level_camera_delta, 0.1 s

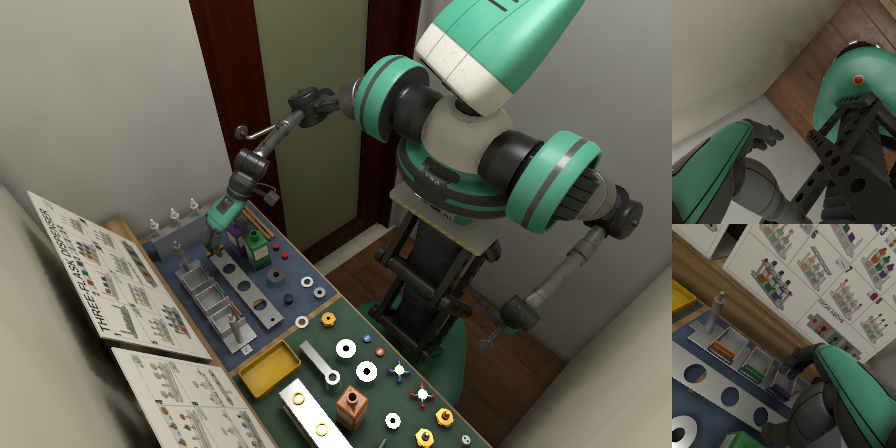R -269 833 660, -2 100 -1, -75 -2 -67, 64, tips 15 7 124, 24 86 125, 6 86 125, -10 41 65, -22 40 59. L 411 1012 568, -25 56 79, -64 -71 30, 96, tips 15 12 123, 21 -106 124, 4 -106 125, -13 -107 122, -28 -104 102. Base. Camera 1846, 0 76 66, 100 0 0

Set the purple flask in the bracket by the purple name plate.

R496485547501498499501t500500500i500500500m500500500r500499501l501499501 L500500500 B500500500
